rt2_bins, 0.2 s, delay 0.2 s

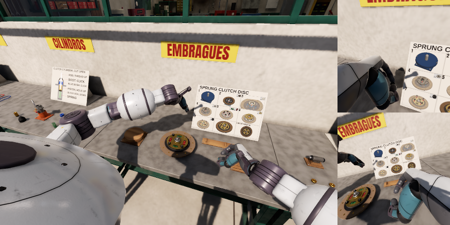R 625 -289 121, 27 65 -71, 92 -39 0, 8, tips 24 38 133, 26 78 136, 8 54 93. L 942 -86 159, 22 -48 -85, -91 -42 1, 1, tips 25 -42 133, 28 -72 136, 9 -56 78. Base. Camera 113 -175 704, 80 20 -57, 23 -97 -2

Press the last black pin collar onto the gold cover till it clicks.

0 128 128 128 128 128 128 238 128 128 128 128 128 128 128 128 128 94 124 127 128 128 112 255 128 128 128 128 128 128 128 128 128 128 128 128
